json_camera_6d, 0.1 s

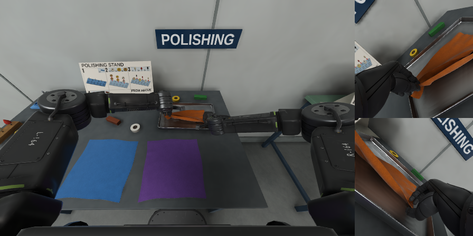R 163 23 701, 1 45 89, 4 -89 45, 15, tips 13 24 104, 18 52 105, 4 52 105, -10 53 102, -24 55 92. L -44 -20 673, 0 67 75, 2 75 -67, 0, tips 13 -36 106, 18 -45 106, 3 -41 106, -11 -38 102, -24 -40 91. Base. Head 0 48. Camera 565, 0 -67 -75
{"right": {"position": [0.163, 0.023, 0.701], "rotation": [-0.999, -0.033, 0.028, 0.042, -0.893, 0.448], "gripper": 0.015, "thumb": [0.013, 0.024, 0.104], "index": [0.018, 0.052, 0.105], "middle": [0.004, 0.052, 0.105], "ring": [-0.010, 0.053, 0.102], "little": [-0.024, 0.055, 0.092]}, "left": {"position": [-0.044, -0.020, 0.673], "rotation": [1.000, -0.012, 0.015, 0.019, 0.745, -0.667], "gripper": 0.000, "thumb": [0.013, -0.036, 0.106], "index": [0.018, -0.045, 0.106], "middle": [0.003, -0.041, 0.106], "ring": [-0.011, -0.038, 0.102], "little": [-0.024, -0.040, 0.091]}, "base": [0.000, 0.000, 0.000], "head": [-0.001, 0.838]}

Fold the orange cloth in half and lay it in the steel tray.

{"right": {"position": [0.162, 0.027, 0.706], "rotation": [-0.999, -0.034, 0.028, 0.043, -0.893, 0.448], "gripper": 0.009, "thumb": [0.013, 0.030, 0.103], "index": [0.018, 0.048, 0.104], "middle": [0.004, 0.050, 0.104], "ring": [-0.010, 0.054, 0.102], "little": [-0.024, 0.055, 0.092]}, "left": {"position": [-0.044, -0.020, 0.673], "rotation": [1.000, -0.012, 0.015, 0.019, 0.745, -0.667], "gripper": 0.000, "thumb": [0.014, -0.051, 0.100], "index": [0.017, -0.034, 0.103], "middle": [0.004, -0.037, 0.103], "ring": [-0.011, -0.038, 0.102], "little": [-0.023, -0.040, 0.091]}, "base": [0.000, 0.000, 0.000], "head": [-0.002, 0.837]}
